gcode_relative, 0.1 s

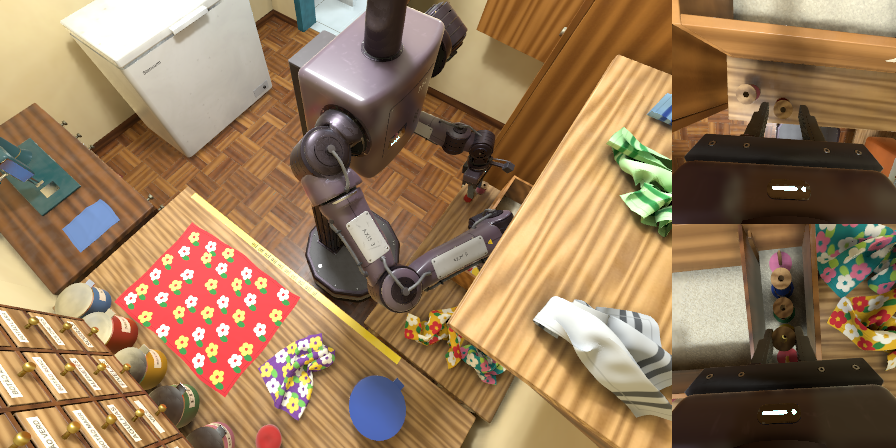R 504 -14 958, 42 0 -91, 0 -100 0, 29. L 347 236 914, 28 0 -96, -1 -100 0, 43. Base. Camera 341 -485 1879, -28 31 -91, 79 62 -4

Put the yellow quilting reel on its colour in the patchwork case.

T1 G91 G1 X-0.1 Y0.0 Z-2.2 A0.0 B0.0 C0.0 S25.3
T2 G91 G1 X0.2 Y-0.1 Z-2.6
